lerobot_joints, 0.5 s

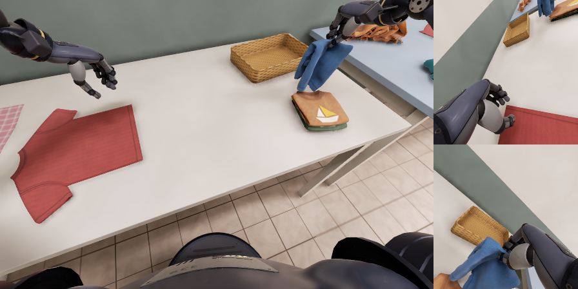R joints 112 69 -102 88 -94 42 -172, 656 -405 207, 35 0 -94, 91 23 34, 0, tips 18 38 125, 18 54 127, 4 49 125, -12 47 122, -28 49 109. L joints 99 66 -83 106 94 -67 7, 539 264 162, 0 0 -100, -82 57 0, 30, tips 15 -24 124, 21 -69 125, 4 -69 125, -13 -69 122, -28 -72 109. Torso joints 558. Base. Head -5 55. Camera 123 -7 459, 57 -5 -82, -9 -100 0
{"right_j1.pos": 112.1, "right_j2.pos": 68.7, "right_j3.pos": -102.5, "right_j4.pos": 88.1, "right_j5.pos": -94.0, "right_j6.pos": 42.0, "right_j7.pos": -171.6, "right_grip.pos": 0, "right_thumb_x.pos": 17.8, "right_thumb_y.pos": 37.7, "right_thumb_z.pos": 124.9, "right_index_x.pos": 17.5, "right_index_y.pos": 54.3, "right_index_z.pos": 126.5, "right_middle_x.pos": 3.7, "right_middle_y.pos": 49.0, "right_middle_z.pos": 124.7, "right_ring_x.pos": -12.5, "right_ring_y.pos": 47.3, "right_ring_z.pos": 121.6, "right_little_x.pos": -28.0, "right_little_y.pos": 49.3, "right_little_z.pos": 108.7, "left_j1.pos": 98.8, "left_j2.pos": 65.9, "left_j3.pos": -83.3, "left_j4.pos": 105.7, "left_j5.pos": 93.7, "left_j6.pos": -66.5, "left_j7.pos": 6.6, "left_grip.pos": 31, "left_thumb_x.pos": 15.2, "left_thumb_y.pos": -24.1, "left_thumb_z.pos": 123.9, "left_index_x.pos": 21.0, "left_index_y.pos": -69.3, "left_index_z.pos": 125.2, "left_middle_x.pos": 3.9, "left_middle_y.pos": -69.0, "left_middle_z.pos": 125.1, "left_ring_x.pos": -12.9, "left_ring_y.pos": -69.5, "left_ring_z.pos": 121.8, "left_little_x.pos": -27.7, "left_little_y.pos": -72.4, "left_little_z.pos": 108.8, "t1.pos": 558.1, "forward.pos": 0.0, "left.pos": 0.0, "turn_left.pos": 0.0, "pan.pos": -4.9, "tilt.pos": 55.0}

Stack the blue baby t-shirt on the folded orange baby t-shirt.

{"right_j1.pos": 112.4, "right_j2.pos": 77.9, "right_j3.pos": -103.2, "right_j4.pos": 100.1, "right_j5.pos": -99.9, "right_j6.pos": 39.5, "right_j7.pos": -167.8, "right_grip.pos": 0, "right_thumb_x.pos": 17.8, "right_thumb_y.pos": 59.5, "right_thumb_z.pos": 115.4, "right_index_x.pos": 19.3, "right_index_y.pos": 36.8, "right_index_z.pos": 119.8, "right_middle_x.pos": 4.6, "right_middle_y.pos": 44.8, "right_middle_z.pos": 122.9, "right_ring_x.pos": -12.4, "right_ring_y.pos": 47.1, "right_ring_z.pos": 121.5, "right_little_x.pos": -27.9, "right_little_y.pos": 49.3, "right_little_z.pos": 108.7, "left_j1.pos": 98.8, "left_j2.pos": 65.9, "left_j3.pos": -83.3, "left_j4.pos": 105.7, "left_j5.pos": 93.7, "left_j6.pos": -66.6, "left_j7.pos": 6.6, "left_grip.pos": 32, "left_thumb_x.pos": 15.3, "left_thumb_y.pos": -23.3, "left_thumb_z.pos": 123.8, "left_index_x.pos": 21.0, "left_index_y.pos": -69.8, "left_index_z.pos": 125.1, "left_middle_x.pos": 3.9, "left_middle_y.pos": -68.6, "left_middle_z.pos": 125.3, "left_ring_x.pos": -12.9, "left_ring_y.pos": -69.4, "left_ring_z.pos": 121.8, "left_little_x.pos": -27.7, "left_little_y.pos": -72.2, "left_little_z.pos": 108.8, "t1.pos": 557.8, "forward.pos": 0.0, "left.pos": 0.0, "turn_left.pos": 0.0, "pan.pos": -5.0, "tilt.pos": 55.0}
